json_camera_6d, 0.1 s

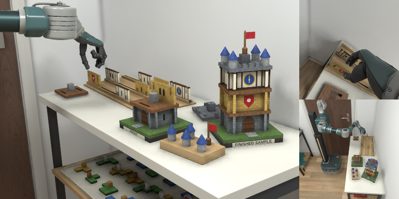R -217 -132 1706, 4 96 28, 86 -18 48, 27, tips 15 25 125, 24 68 126, 7 68 126, -10 40 66, -22 39 59. Base. Camera 438, -4 -96 -28
{"arm": {"position": [-0.217, -0.132, 1.706], "rotation": [-0.512, -0.222, 0.830, 0.858, -0.179, 0.481], "gripper": 0.027, "thumb": [0.015, 0.025, 0.125], "index": [0.024, 0.068, 0.126], "middle": [0.007, 0.068, 0.126], "ring": [-0.010, 0.040, 0.066], "little": [-0.022, 0.039, 0.059]}, "base": [0.000, 0.000, 0.000]}

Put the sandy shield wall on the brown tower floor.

{"arm": {"position": [-0.217, -0.129, 1.708], "rotation": [-0.512, -0.225, 0.829, 0.858, -0.182, 0.481], "gripper": 0.027, "thumb": [0.015, 0.026, 0.125], "index": [0.024, 0.068, 0.126], "middle": [0.007, 0.068, 0.125], "ring": [-0.010, 0.040, 0.066], "little": [-0.022, 0.039, 0.059]}, "base": [0.000, 0.000, 0.000]}
